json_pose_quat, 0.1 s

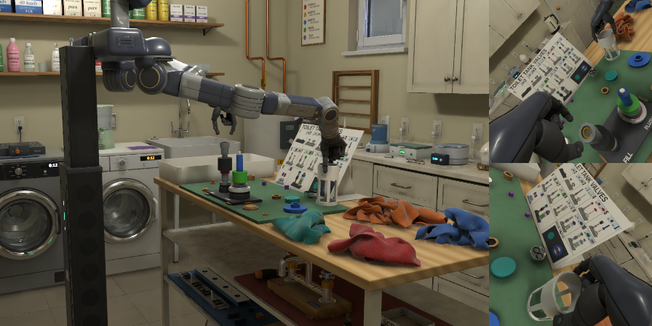R 669 -316 154, 0 1 -100, 77 64 0, 46, tips 15 6 125, 15 88 126, 6 45 63, -10 42 56, -22 41 51. L 445 52 261, 0 0 -100, -93 36 0, 23, tips 15 -20 124, 15 -72 126, 7 -44 74, -10 -40 66, -22 -39 59. Base. Camera -468 -1840 451, 46 87 -15, 88 -47 0
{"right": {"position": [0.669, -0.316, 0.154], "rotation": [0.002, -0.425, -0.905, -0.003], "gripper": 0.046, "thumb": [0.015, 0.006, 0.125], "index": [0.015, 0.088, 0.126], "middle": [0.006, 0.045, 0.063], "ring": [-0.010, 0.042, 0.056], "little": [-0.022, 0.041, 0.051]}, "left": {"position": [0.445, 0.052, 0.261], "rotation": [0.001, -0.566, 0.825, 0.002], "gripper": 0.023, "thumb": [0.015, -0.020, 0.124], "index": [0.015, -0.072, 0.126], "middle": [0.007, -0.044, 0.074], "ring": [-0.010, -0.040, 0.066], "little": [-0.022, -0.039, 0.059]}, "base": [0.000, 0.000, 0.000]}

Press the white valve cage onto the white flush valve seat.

{"right": {"position": [0.657, -0.303, 0.198], "rotation": [0.002, -0.426, -0.905, -0.002], "gripper": 0.031, "thumb": [0.018, 0.047, 0.117], "index": [0.019, 0.047, 0.118], "ring": [-0.011, 0.042, 0.057], "little": [-0.021, 0.041, 0.052]}, "left": {"position": [0.454, 0.093, 0.253], "rotation": [0.001, -0.551, 0.834, 0.002], "gripper": 0.017, "thumb": [0.015, -0.023, 0.124], "index": [0.015, -0.068, 0.126], "middle": [0.006, -0.044, 0.074], "ring": [-0.010, -0.040, 0.067], "little": [-0.021, -0.039, 0.059]}}
